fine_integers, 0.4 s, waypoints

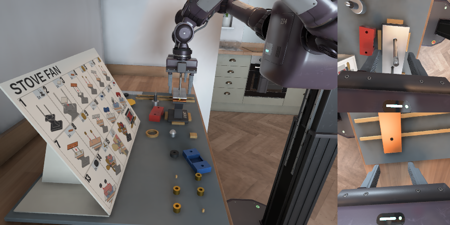R 455 -281 93, 0 0 -100, 100 -1 0, 62. L 457 -2 126, -1 0 -100, -100 2 1, 63. Base. Camera 499 789 381, 0 -91 -40, -100 -2 5
45548,-28089,9317,-22289,-22109,-20,6168,45695,-229,12597,22017,-22367,-64,6276,0,0,0

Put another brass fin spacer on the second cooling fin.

45541,-28103,9310,-22286,-22108,-19,6168,45581,747,13763,22111,-22168,154,6276,14,2,-1
